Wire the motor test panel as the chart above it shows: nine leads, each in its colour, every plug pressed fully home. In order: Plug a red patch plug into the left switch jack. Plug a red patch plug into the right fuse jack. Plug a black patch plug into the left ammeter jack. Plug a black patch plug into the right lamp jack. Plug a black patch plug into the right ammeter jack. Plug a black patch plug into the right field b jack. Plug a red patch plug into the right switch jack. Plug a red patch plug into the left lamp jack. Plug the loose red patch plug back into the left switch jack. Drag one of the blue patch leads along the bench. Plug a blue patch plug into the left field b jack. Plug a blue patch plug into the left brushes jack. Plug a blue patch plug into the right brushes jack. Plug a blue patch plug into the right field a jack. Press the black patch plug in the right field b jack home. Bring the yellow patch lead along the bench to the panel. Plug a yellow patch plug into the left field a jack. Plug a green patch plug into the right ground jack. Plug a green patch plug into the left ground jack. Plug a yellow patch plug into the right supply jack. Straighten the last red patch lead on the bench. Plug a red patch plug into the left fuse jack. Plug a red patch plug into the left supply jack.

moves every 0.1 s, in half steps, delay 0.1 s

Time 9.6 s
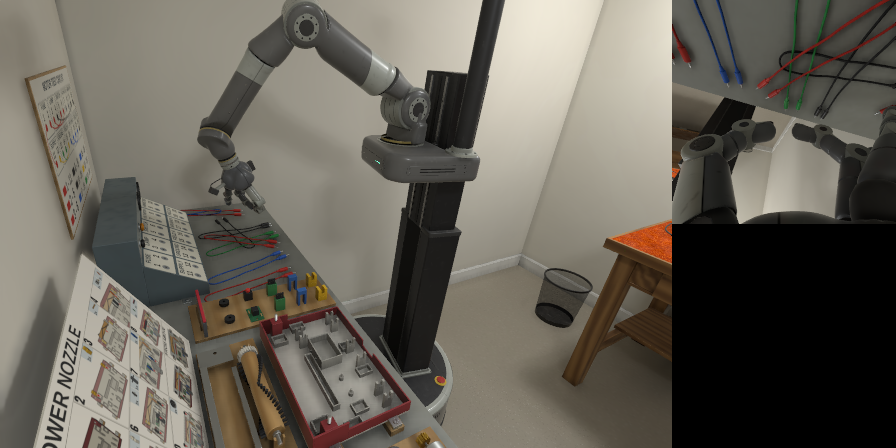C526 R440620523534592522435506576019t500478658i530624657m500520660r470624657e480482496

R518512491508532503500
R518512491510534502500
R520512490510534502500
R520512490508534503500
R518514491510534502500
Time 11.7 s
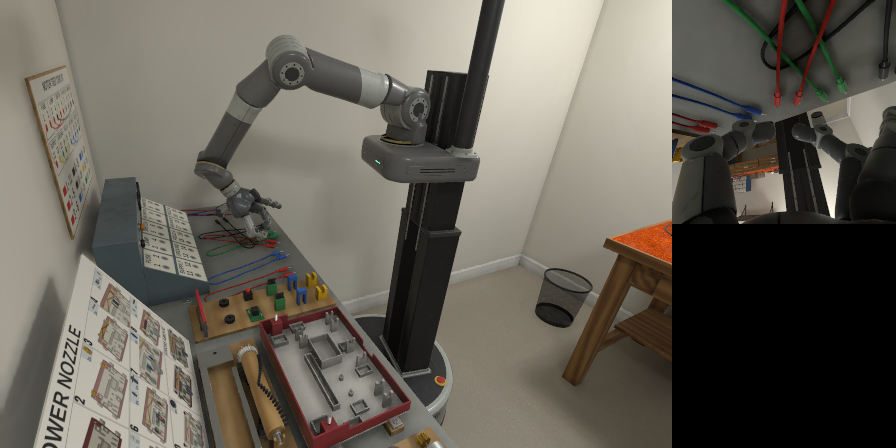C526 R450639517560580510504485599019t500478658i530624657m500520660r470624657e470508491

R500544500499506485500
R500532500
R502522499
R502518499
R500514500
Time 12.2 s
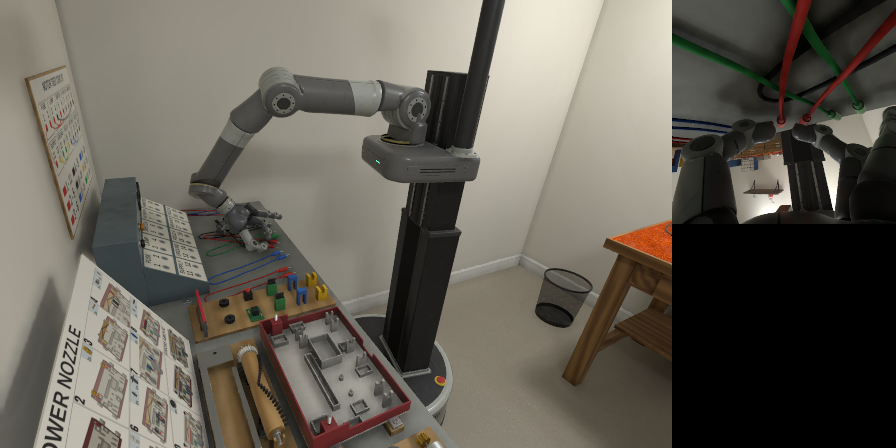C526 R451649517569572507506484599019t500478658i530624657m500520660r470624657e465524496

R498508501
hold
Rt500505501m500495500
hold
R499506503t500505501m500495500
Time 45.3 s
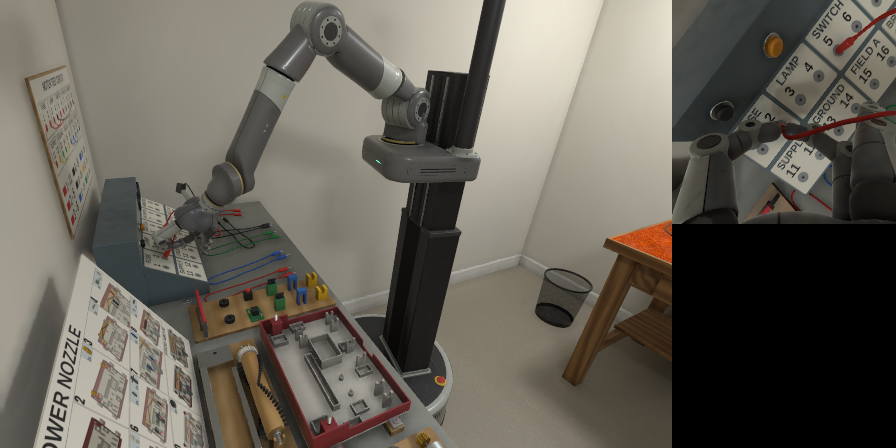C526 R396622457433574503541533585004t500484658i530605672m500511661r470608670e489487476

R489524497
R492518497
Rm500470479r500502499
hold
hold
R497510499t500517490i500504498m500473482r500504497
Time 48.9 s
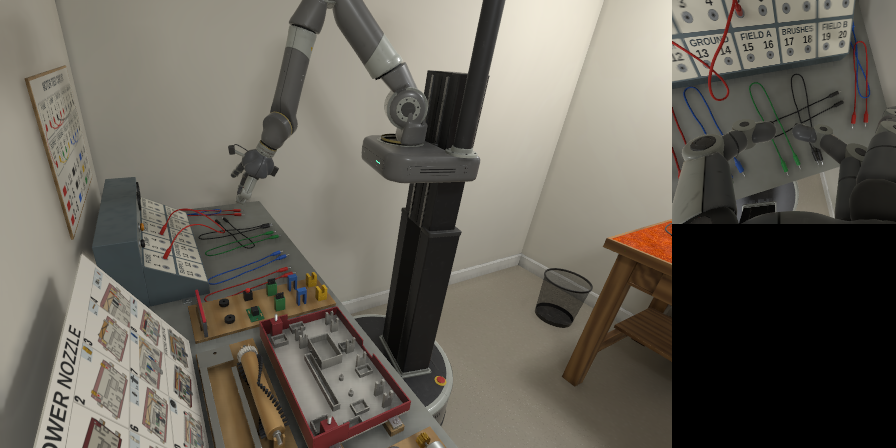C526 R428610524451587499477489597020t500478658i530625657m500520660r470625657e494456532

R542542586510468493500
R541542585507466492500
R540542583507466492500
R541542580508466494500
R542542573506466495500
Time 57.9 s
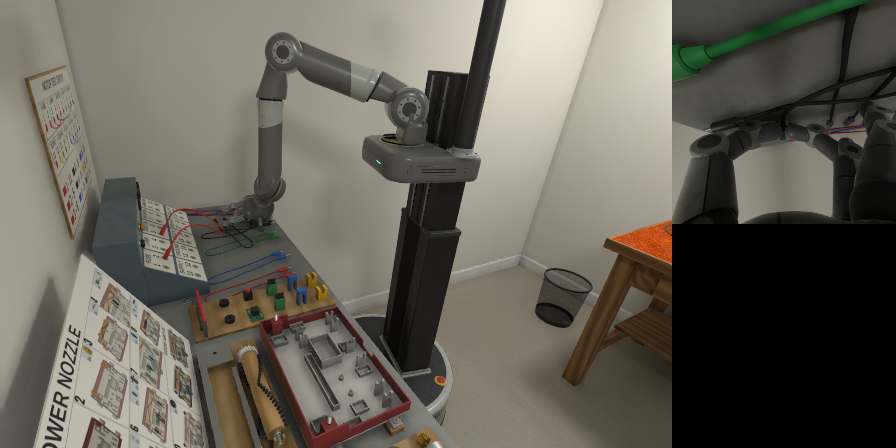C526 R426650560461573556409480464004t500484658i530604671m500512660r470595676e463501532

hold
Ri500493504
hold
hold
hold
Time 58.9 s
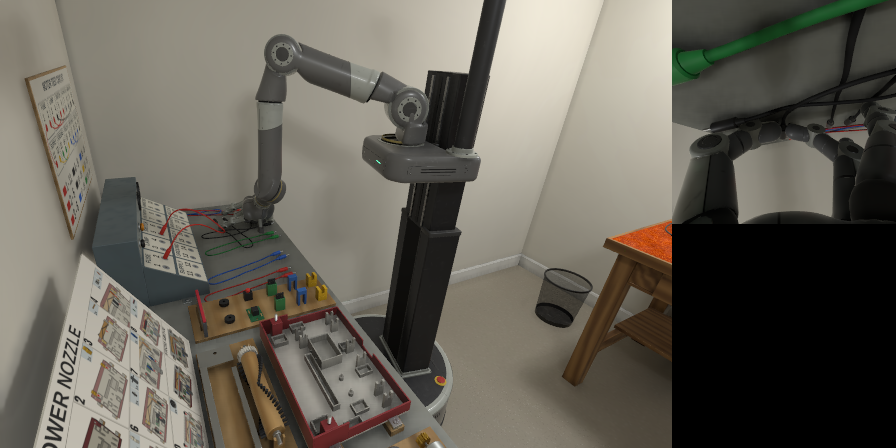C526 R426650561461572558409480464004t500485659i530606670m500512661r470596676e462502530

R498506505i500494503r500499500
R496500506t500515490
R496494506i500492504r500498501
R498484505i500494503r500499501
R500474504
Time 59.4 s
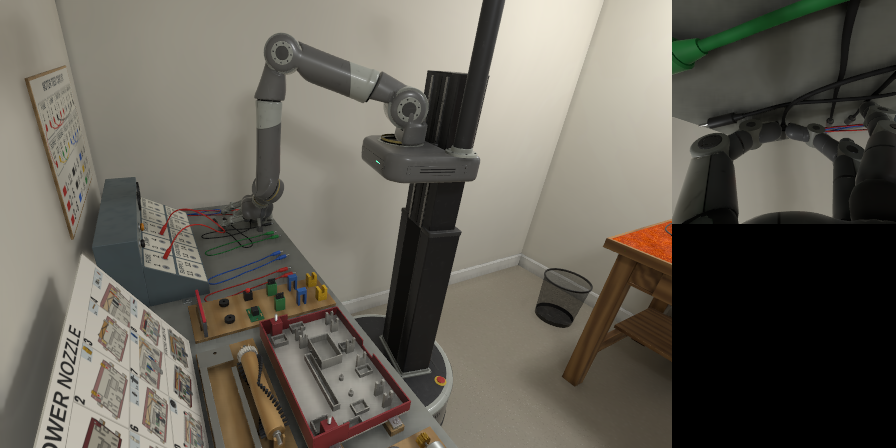C526 R426648561463572559408482465004t500485659i530603671m500512661r470596676e463501529

R501462502t500514491i500496503m500478486r500498501
R498452496499502498500t500510493i500496503m500483490r500497501
R489440488494504501500t500508495i500495503m500488493r500497501
R481434480487506505500i500494503m500487493r500499500
R479440477477508507500i500497501r500501500
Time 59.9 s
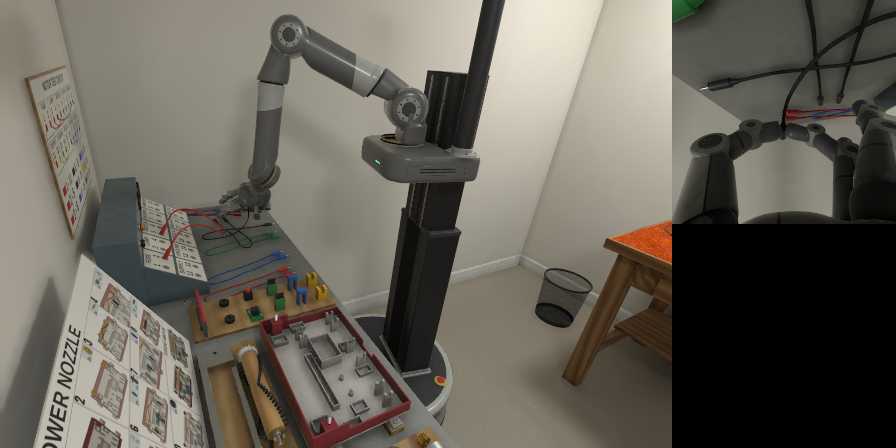C526 R424635559465574558407482467004t500485659i530596676m500512661r470593677e467490530

R477450478471510508500
R478456480466512508500t500510494m500484491
R478460480466514508500t500511493m500482489
R479462481465514507500t500513492m500480487
R479464481462512506500t500514491m500478486
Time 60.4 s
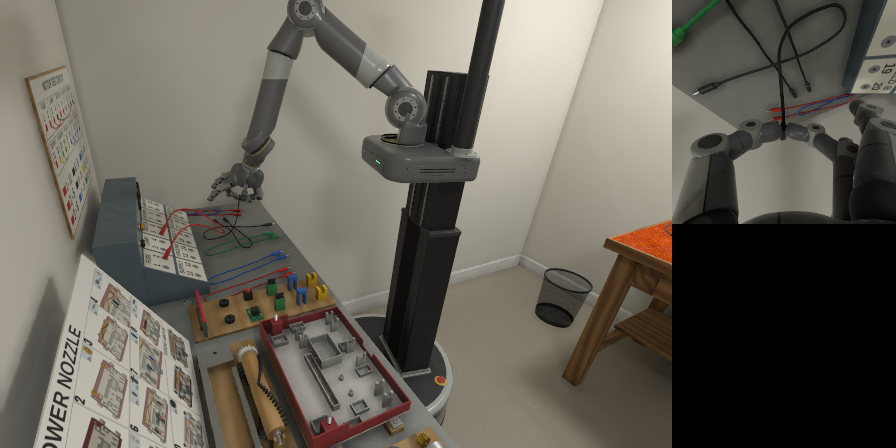C526 R418622552464585539407467485004t500485659i530594676m500512661r470594677e477474542

R477466482464512505500t500515490m500476484r500500499
R477468482464514505500
R477470481463514503500
R477470482464514500500r500501500
R478472484464516500500e527502570
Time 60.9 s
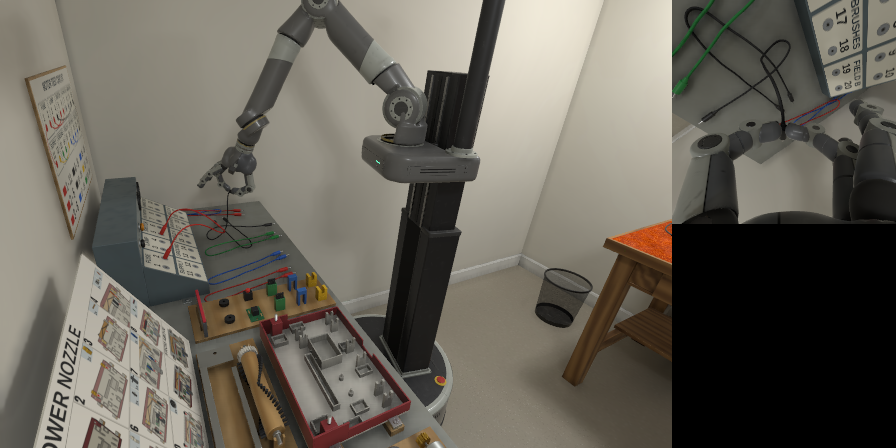C526 R412613547464592514408463509004t500485659i530594676m500512661r470594676e486466554

R477474485464518500500
R477476485465518498500
R476476483465518498500
R476476483467518497500
R474478484469520496500
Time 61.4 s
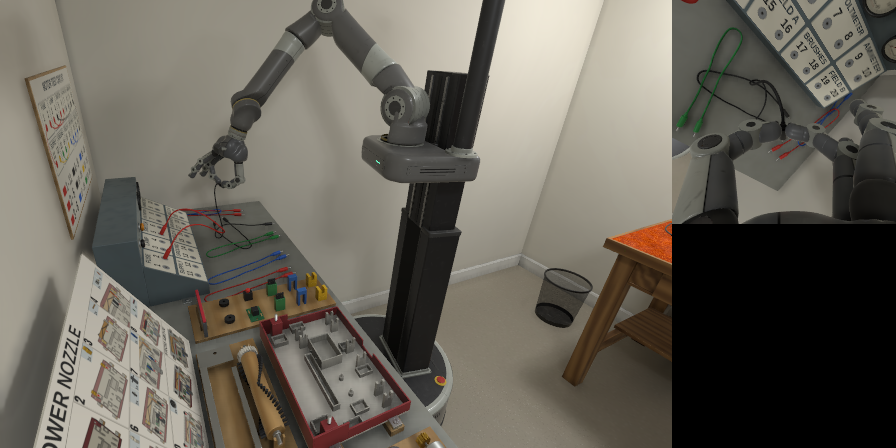C526 R406606541466593490411471536004t500485659i530594676m500512661r470595676e493470574

R474480484469522496500
R474480484469522496500
R472482485470524495500
R472484485474526493500
R471486483477528494500
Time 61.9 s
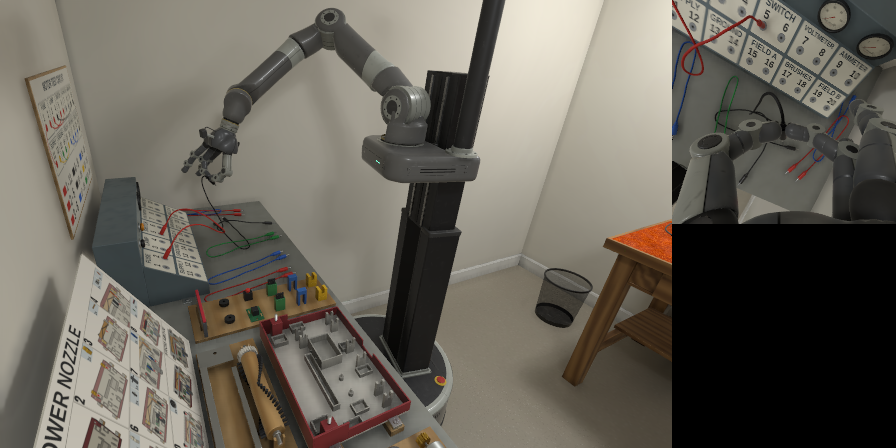C526 R398600537466590472421489561004t500485659i530594676m500512661r470595676e495480588

R470490486477528494500e496528518
R471492488477528494500e494526514
R470494490479532495500e490514503
R469496489482532496500
R471500488485532497500
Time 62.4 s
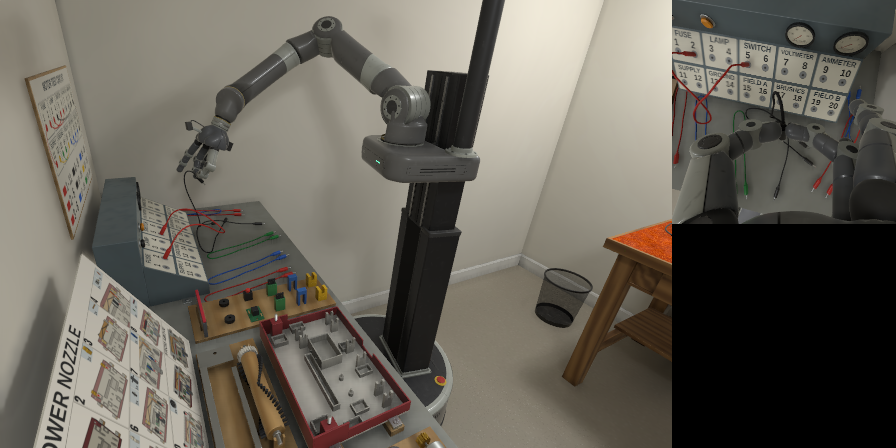C526 R390597533463586464442509581004t500485659i530594676m500512661r470595676e493485590

R471502492488534499500
R470504493489536501500
R471510492492536502500
R472512494496536505500
R476514497496536506500
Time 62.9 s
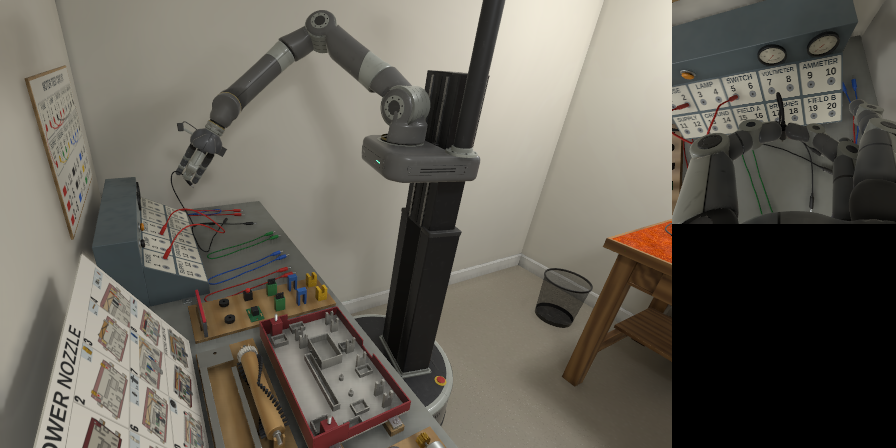C526 R381599531452582469472519594004t500485659i530594676m500512661r470595676e488482582

R477516498499536507500
R479516499501532511500
R479514498502530513500
R480516501504530512500
R483516502506530512500e477498377
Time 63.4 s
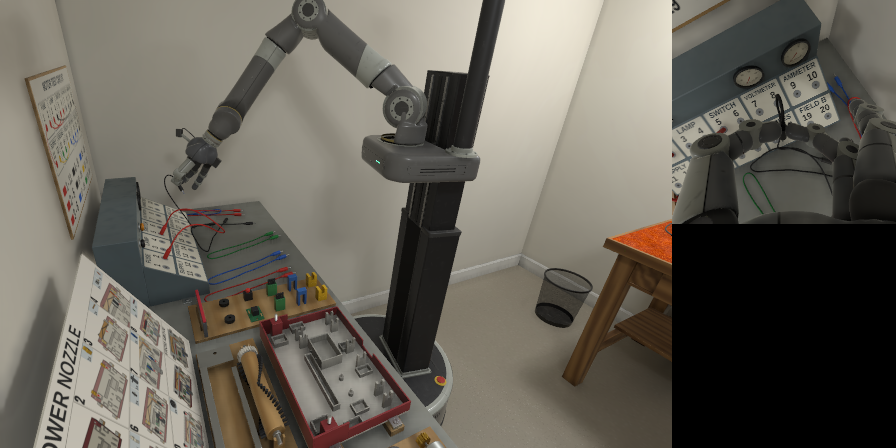C526 R375604530438577485501520598004t500485659i530594676m500512661r470595676e480474555

R482518500507530514500e479510385
R482524505506532517500e477524379
R481526503507534519500e478536374
R480530501507534519500
R480530501508534520500
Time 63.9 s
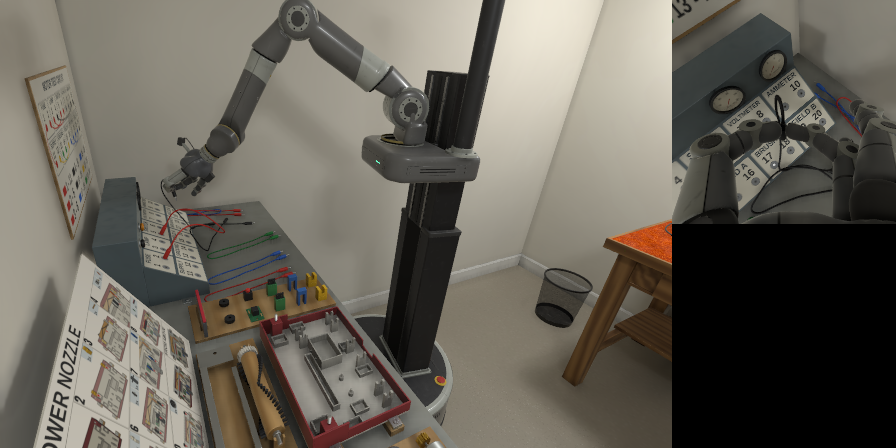C526 R369610531427568507527519595004t500485659i530594676m500512661r470595676e474479525

R483532502509532522500
R483534502509532522500
R483538502507532523500
R482540500506530524500
R484540499504526521500
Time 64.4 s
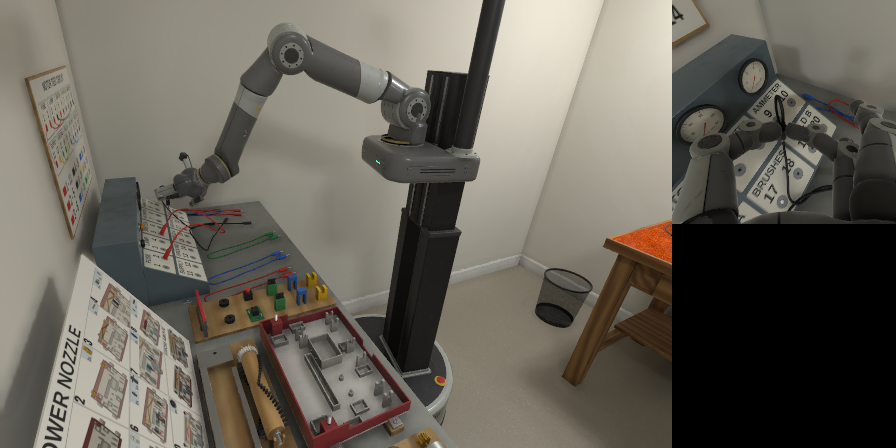C526 R363619533421551533549522584004t500485659i530594676m500512661r470595676e470498498

R487536497505522518500
R491528496503516514500
R495526494503512510500
R496524493
R500518491500502500500
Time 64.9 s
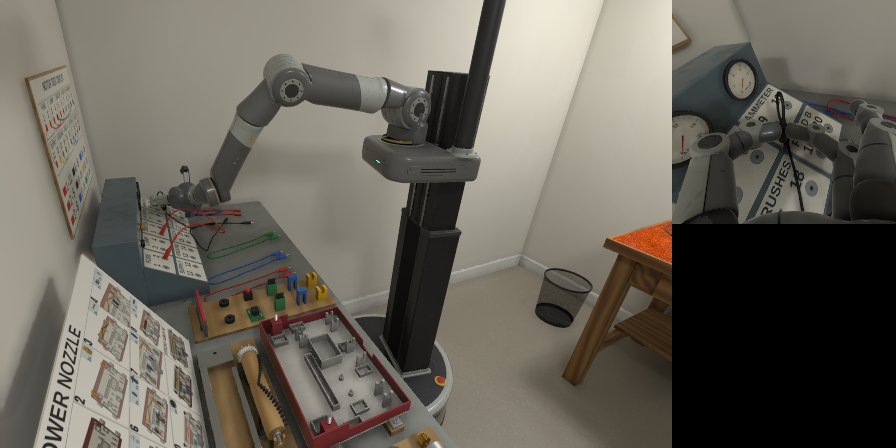C526 R360625533421539547559528576004t500485659i530594676m500512661r470595676e470516488

R502508495
hold
Rm500477485
R500504500t500514491m500478486
R508492503503498496500m500479486
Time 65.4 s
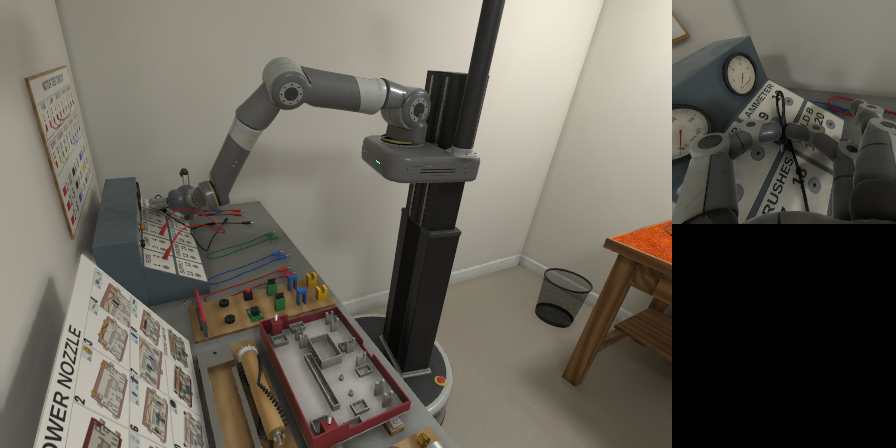C526 R360626532421539547559528575004t500485659i530594676m500512661r470595676e470518487

R520470508507496492500t500512492m500481488
R528448510512496485500t500509494i500499501m500486492r500498501
R535438511518494477500t500507496m500489494e526426489
R538436512522492473500t500508495m500488493r500499500e530426489
R537440510522490473500m500487493e532428493
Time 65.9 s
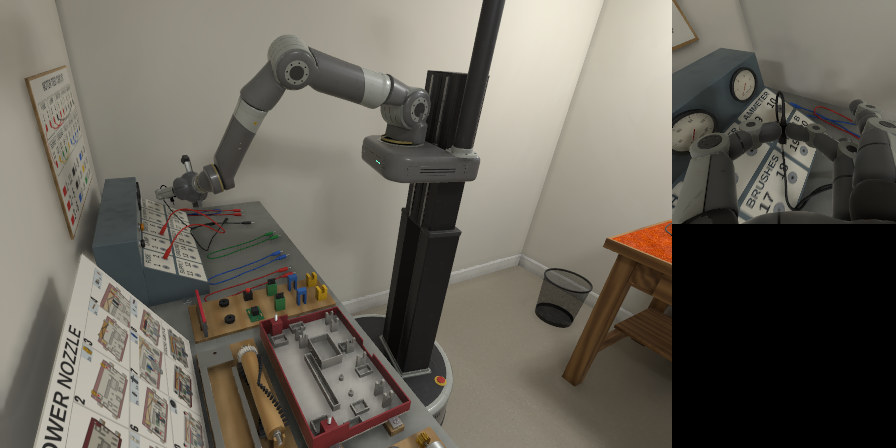C526 R367614534424544548558512581004t500485659i530594677m500512661r470593677e473505486

R535442511522488473500t500509494i500501500m500486492r500501499
R537444510522488473500t500510494i500501499m500485491
R535446511522490473500
R533450508521488471500r500501500
R531452509521486471500
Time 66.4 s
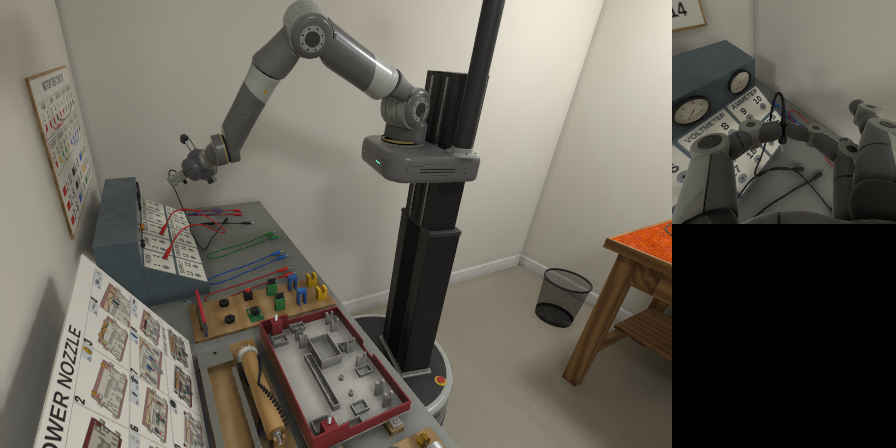C526 R377599537431552550547480586004t500485659i530594676m500512661r470594676e483487485

R533452508522486473500
R531454509522486473500
R530456505522484473500
R529458508522484473500
R527460509520484474500
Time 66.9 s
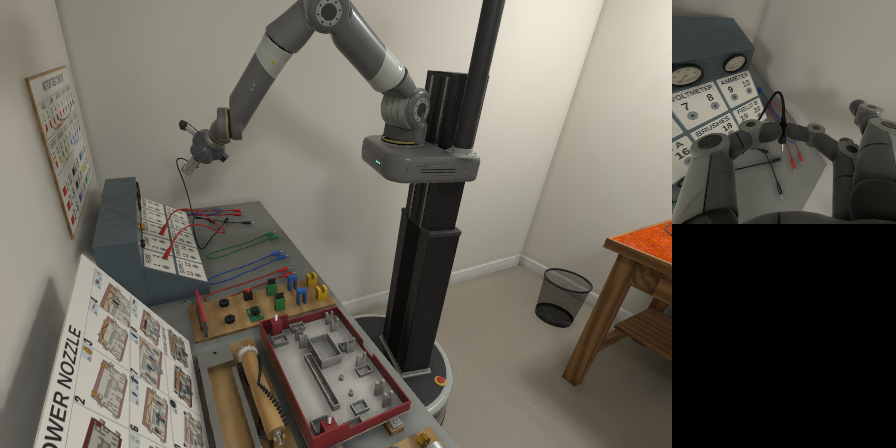C526 R386586539437559551525452584004t500485659i530594676m500512661r470595676e492473487

R527460509520484474500
R526462507520484474500t500509494m500486492
R525464505519484475500
R523464506519482475500
R523464506520482474500
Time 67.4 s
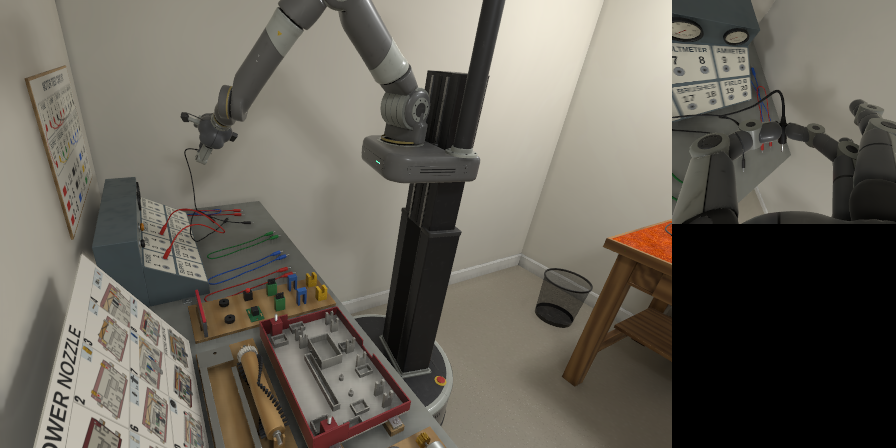C526 R393576540443563553497434575004t500485659i530594676m500512661r470595676e499461496

R523464506520482474500
R522464504519480475500
R521466505519480475500
R522466507518482473500
R521466505518482473500
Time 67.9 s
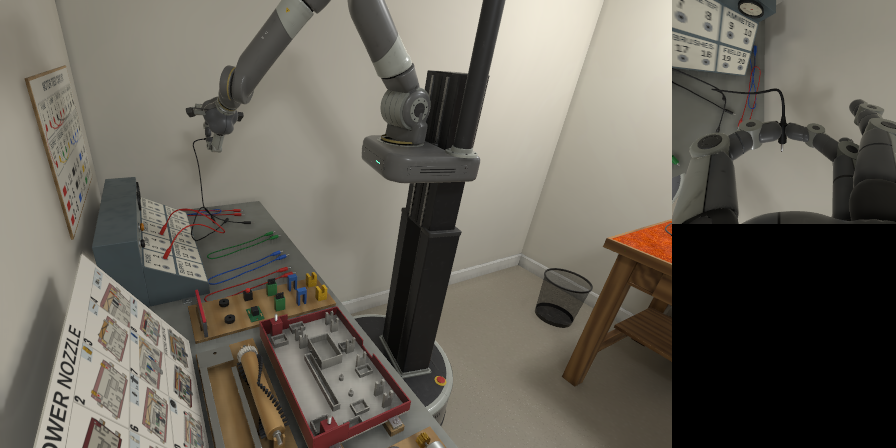C526 R400566542449566555467426558004t500485659i530594676m500512661r470595676e505452506

R520466503517480476500
R520466503517480476500
R519466506516480474500
R518464504516480474500
R518464504516480474500
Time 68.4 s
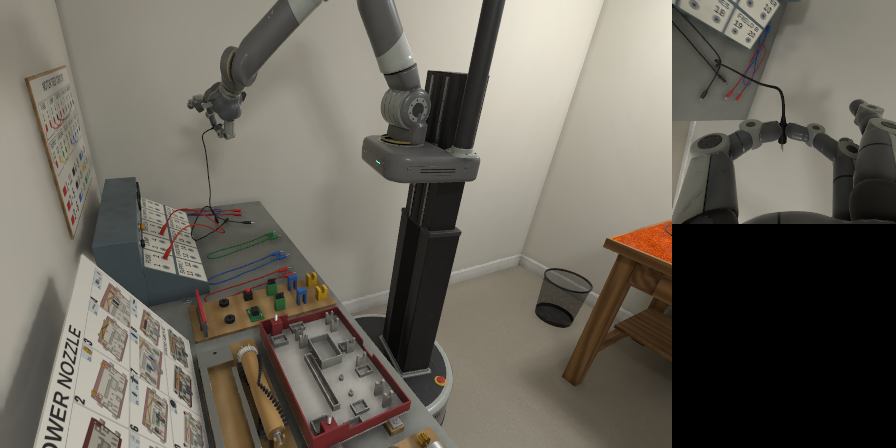C526 R406556543454569556439429537004t500485659i530594676m500512661r470595676e512446513

R518464504516480474500
R516464505516480474500
R516462505516480474500
R516460505516480474500
R515458503516478474500
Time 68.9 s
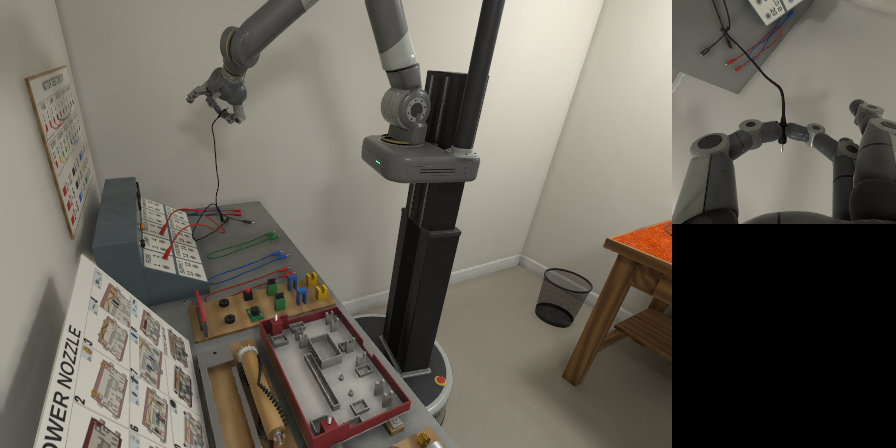C526 R411546545460570559418444512004t500485659i530594676m500512661r470595676e519442518

R513456503514478475500
R511452503514480475500
R513450503513480473500
R511444503513480473500
R509444504512480476500
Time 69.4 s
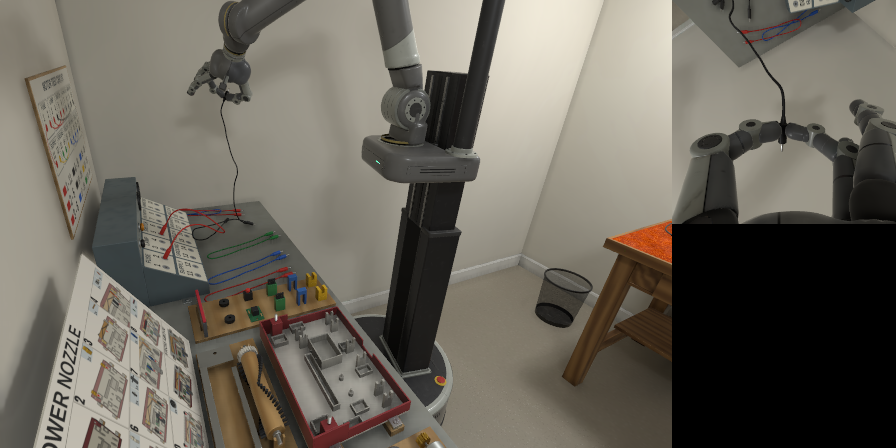C526 R415533545465572560407466486004t500485659i530594676m500512661r470595676e525440522

R505446502511482478500
R503452501509488482500
R500456500506490486500
R500470500504494491500
R501486502
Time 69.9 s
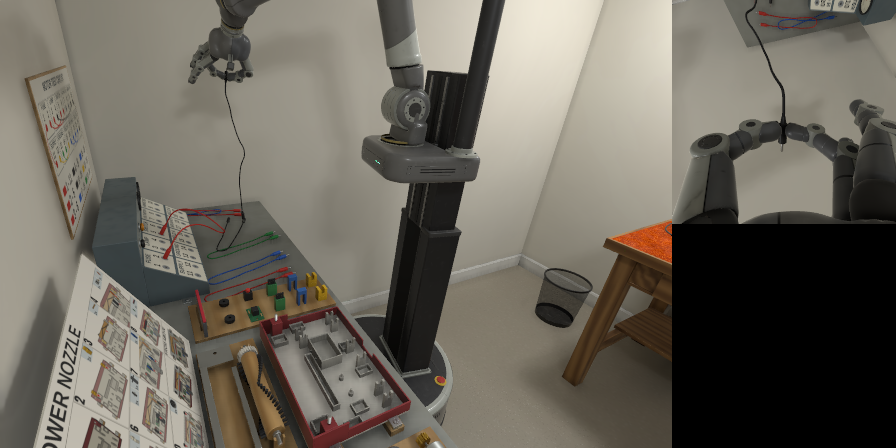C526 R416519546469573561406484471004t500485659i530594676m500512661r470595676e529438524

Rt500508495m500488493
Rt500506496m500492495r500499500
Rt500505497m500493496
Rr500501500
Ri500501500
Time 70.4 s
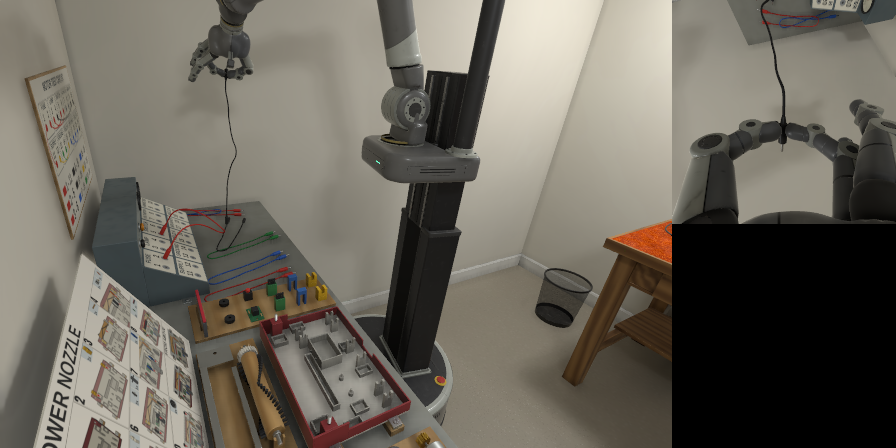C526 R416518546469572562406485471004t500485659i530594676m500512661r470594676e529438524

hold
hold
hold
hold
hold
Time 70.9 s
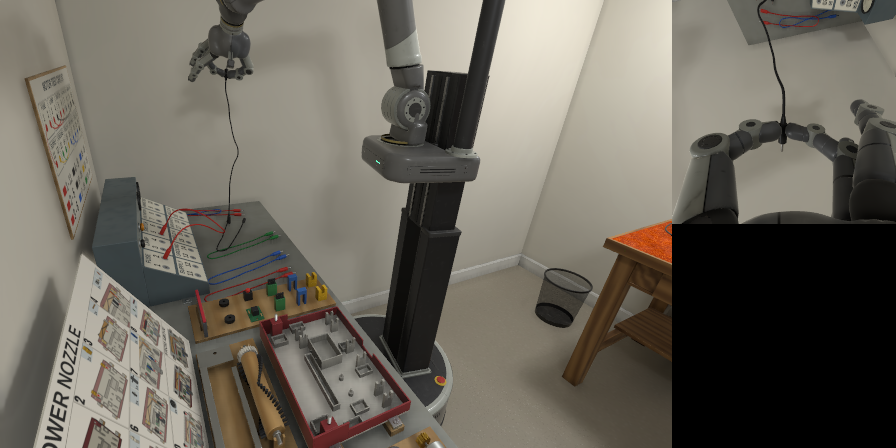C526 R416518546469572562406485471004t500485659i530595676m500512661r470595676e529438524

hold
hold
hold
hold
hold
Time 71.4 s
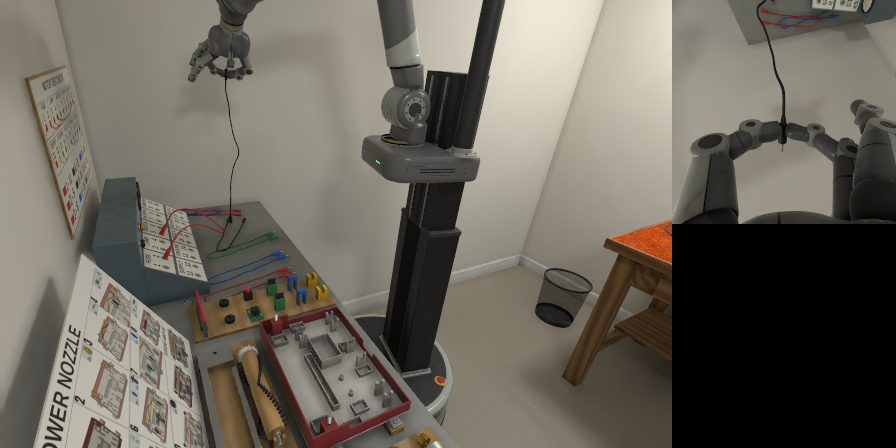C526 R416518546469572562406485471004t500485659i530595676m500512661r470595676e529438524

hold
hold
hold
hold
hold
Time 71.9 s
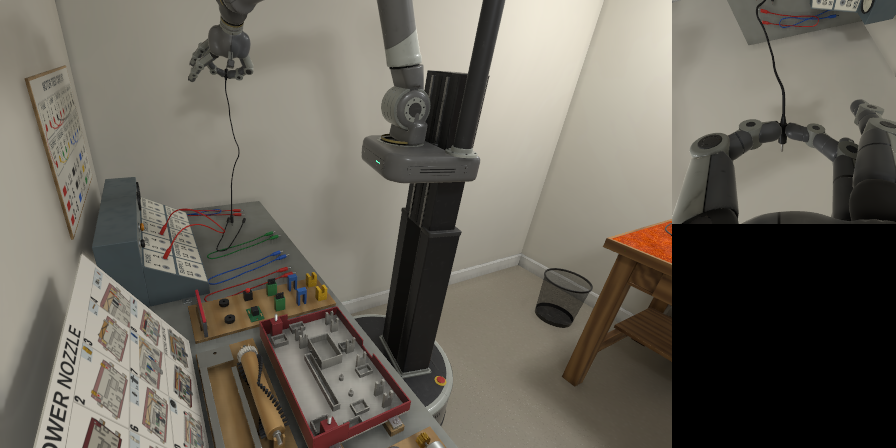C526 R416518546469572562406485471004t500485659i530595676m500512661r470595676e529438524

hold
hold
hold
hold
hold
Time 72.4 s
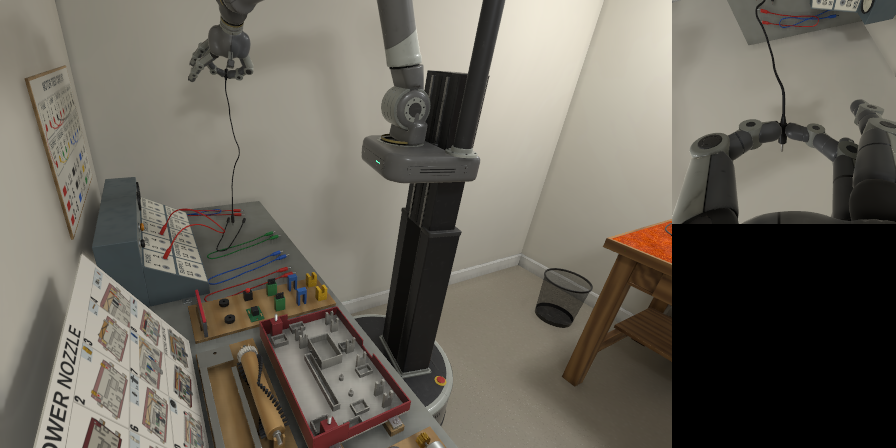C526 R416518546469572562406485471004t500485659i530595676m500512661r470595676e529438524

hold
hold
hold
hold
hold
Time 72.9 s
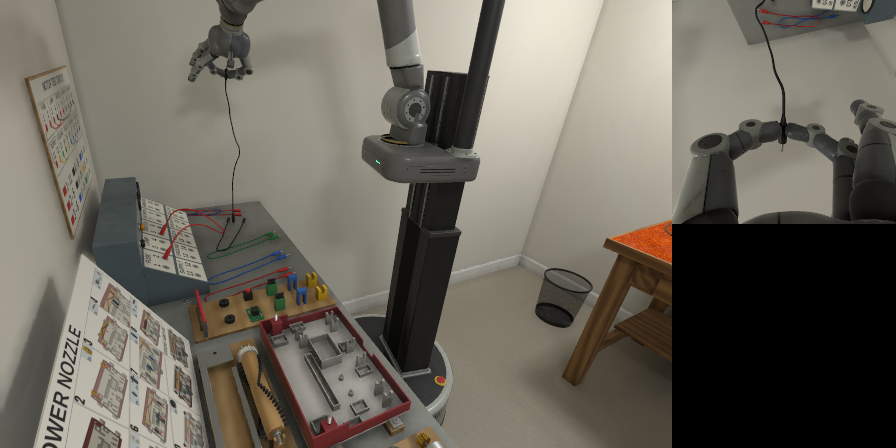C526 R416518546469572562406485471004t500485659i530595676m500512661r470595676e529438524

hold
hold
hold
hold
hold
R503500496500498500500
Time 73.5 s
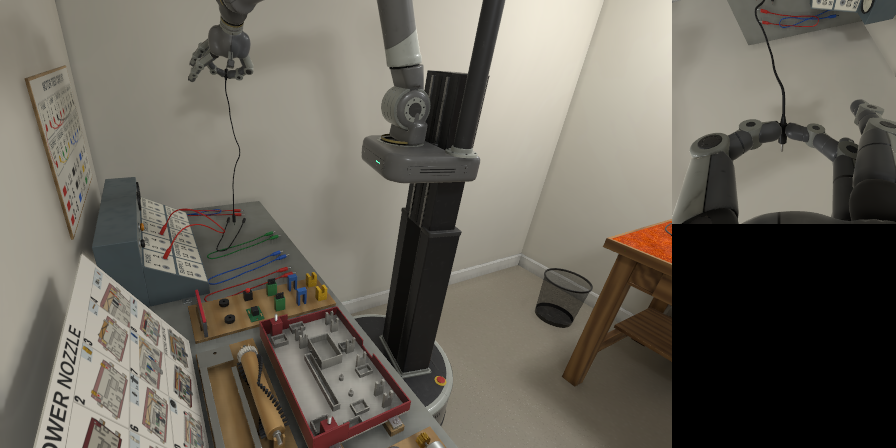C526 R416518546469572562406485471004t500485659i530595676m500512661r470595676e529438524

R511502478500492500500
R520504456500486500500
R529506438500480500500
R532508427500474500500
R538512425499470498500
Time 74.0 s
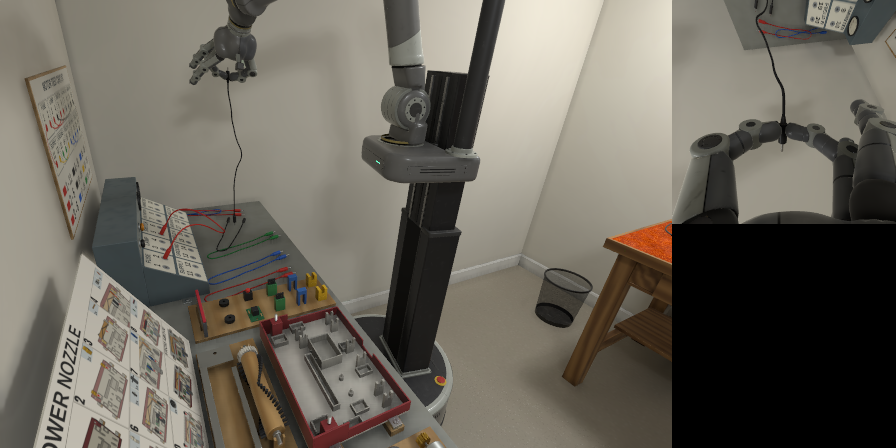C526 R421520535461572557410485458004t500485659i530595676m500512661r470595676e534437525

R541512423499470498500t500506496m500491495
R540512425498470501500m500490494
R540512428498470501500t500507496m500489494
R535510442500476500500t500508495m500488493r500499500
R528508454500480500500t500509495m500486492
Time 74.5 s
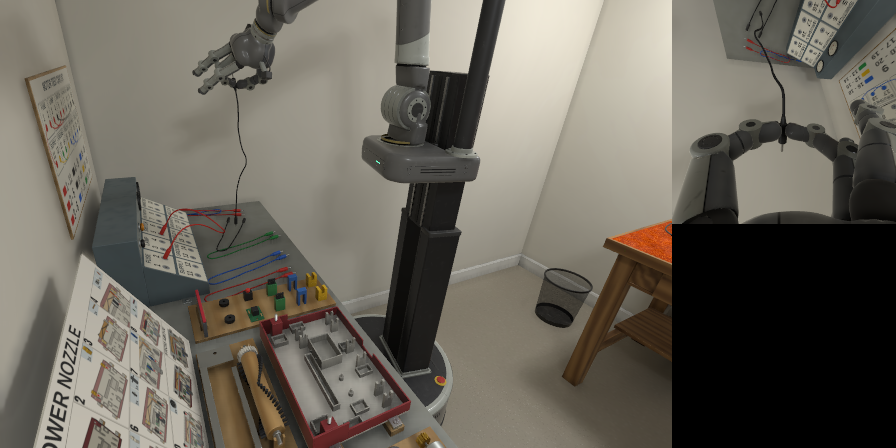C526 R431523514446572544426484435004t500485659i530595676m500512661r470595676e547435527

R522508464499484498500t500508495i500499500m500488493
R517506476499490498500t500506496m500491495r500499500
R510504488t500505497m500493496
R503502496498498501500r500501500
hold
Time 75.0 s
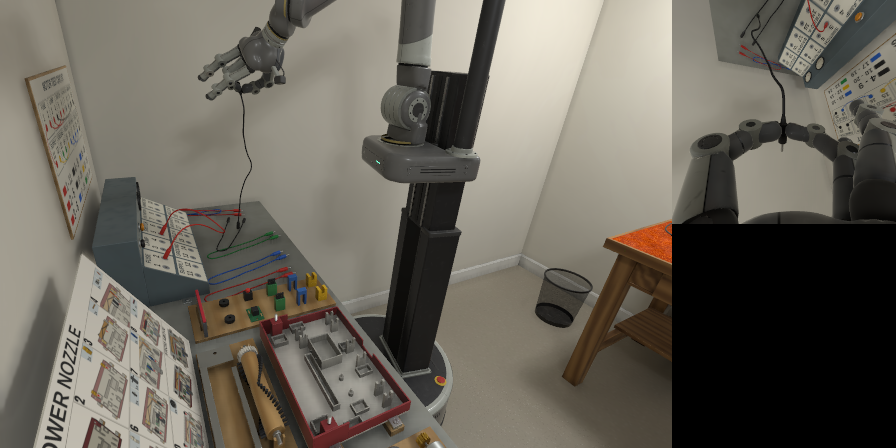C526 R436525507442572538433485427004t500485659i530594676m500512661r470593677e552434529

Ri500501500
hold
hold
hold
hold
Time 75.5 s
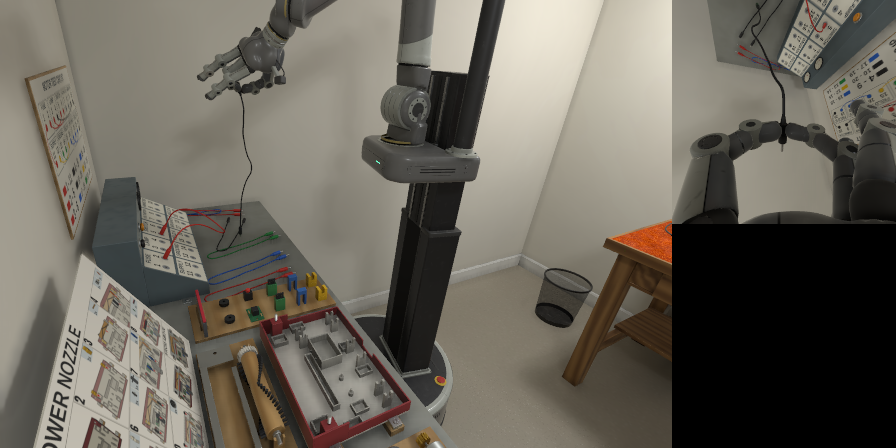C526 R436525507442572537433484427004t500485659i530595676m500512661r470595676e552434529

hold
hold
hold
hold
hold
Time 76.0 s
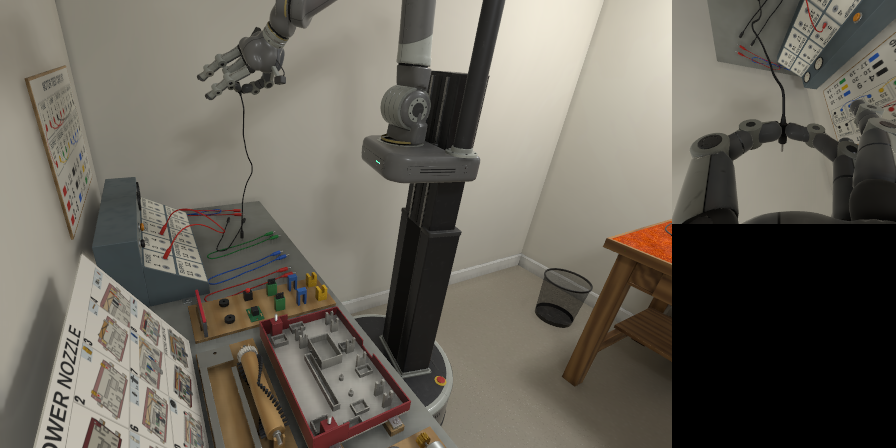C526 R436525507442572537433484427004t500485659i530595676m500512661r470595676e552434529

hold
hold
hold
hold
hold
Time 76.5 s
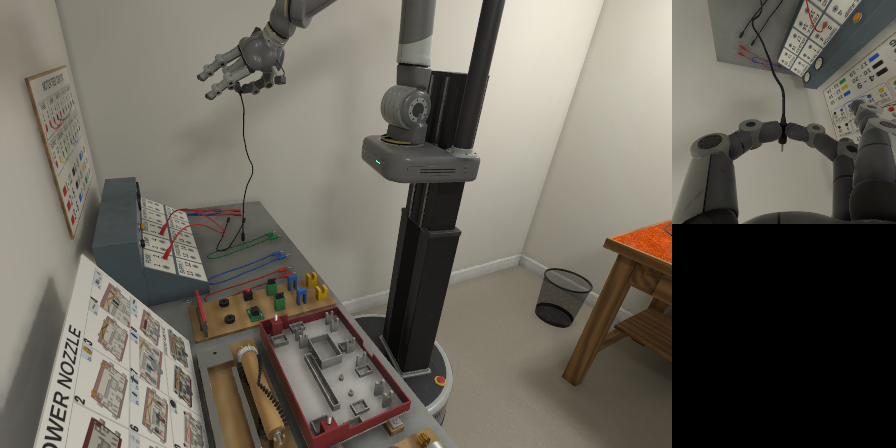C526 R436525507442572537433484427004t500485659i530595676m500512661r470595676e552434529

R499478494502492499500
R496460488502486499500
R500460487500484500500m500492496
R503472485499484498500t500506497m500491495
R502484490500490500500t500507496m500489494
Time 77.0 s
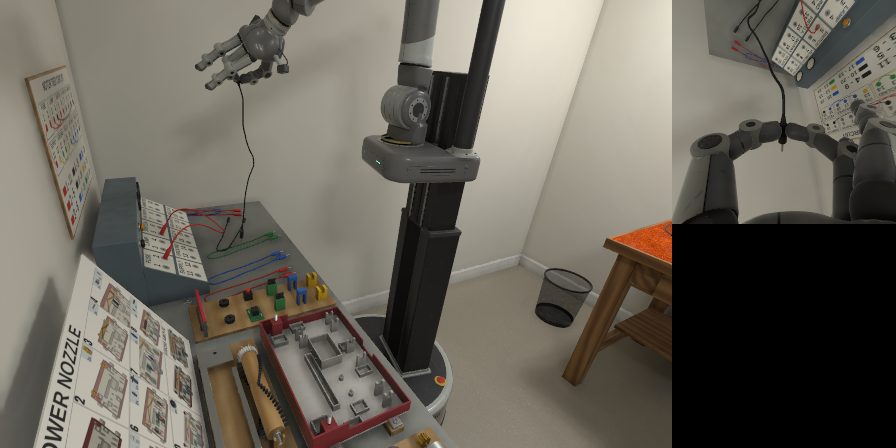C526 R436518504439572532441485421004t500485659i530595676m500512661r470595676e556434531

R498496496500496500500t500508495m500488493
R499500498t500507496i500499500m500489494r500499500
R500500500t500505497m500493496
hold
Ri500501500r500501500
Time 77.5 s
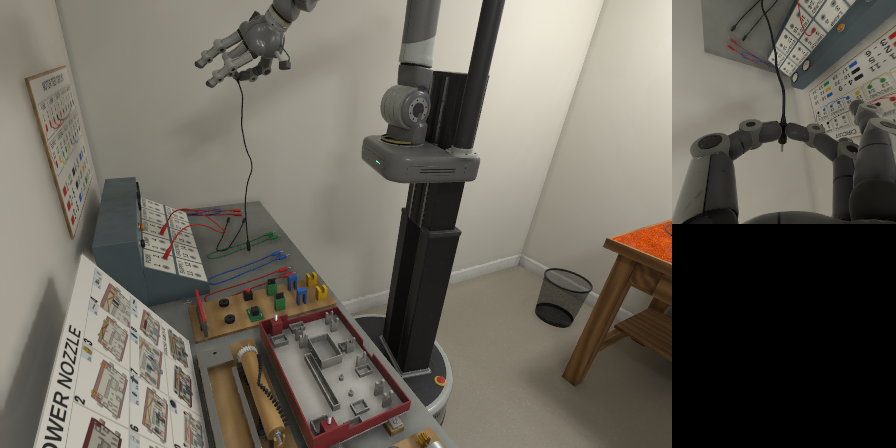C526 R436516503438573530444485419004t500485659i530594676m500512661r470594677e558434532

hold
hold
hold
hold
hold
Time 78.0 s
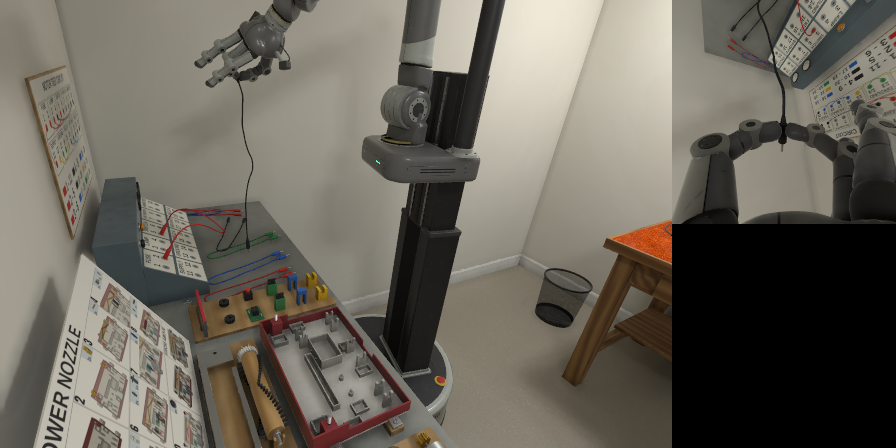C526 R436516503438573530444485419004t500485659i530595676m500512661r470595676e558434532

hold
hold
hold
hold
hold
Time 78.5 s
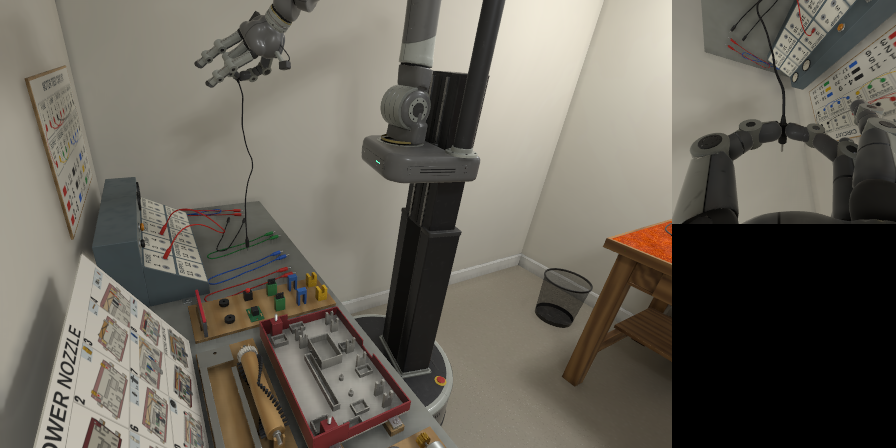C526 R436516503438573530444485419004t500485659i530595676m500512661r470595677e558434532

hold
hold
hold
hold
hold
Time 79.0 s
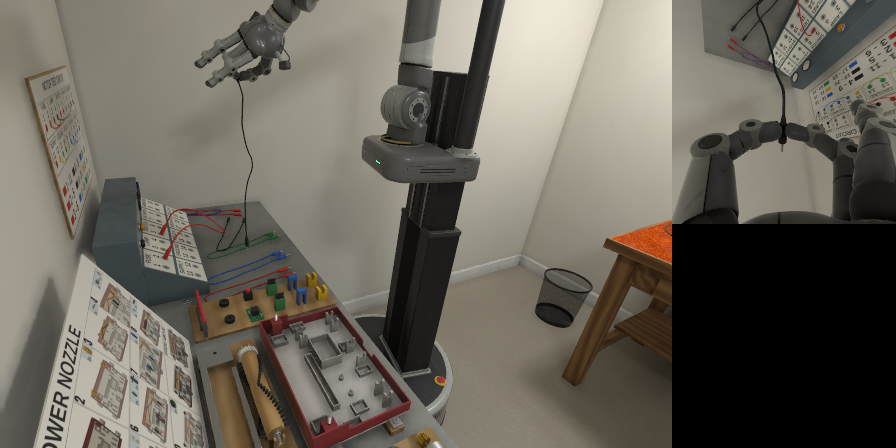C526 R436516503438573530444485419004t500485659i530595676m500512661r470595677e558434532

hold
hold
hold
hold
hold
